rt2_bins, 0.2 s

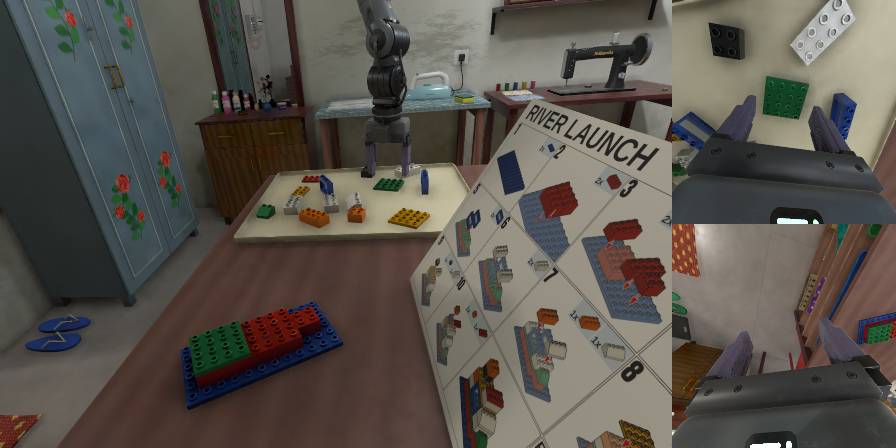R 280 -146 212, 0 0 -100, 0 100 0, 94. L 18 580 50, -1 0 -100, 71 71 0, 75. Base. Camera 809 172 351, -85 28 -45, 35 93 -9

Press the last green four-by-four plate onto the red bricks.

0 128 128 128 128 128 128 0 128 128 128 128 127 128 52 128 128 128
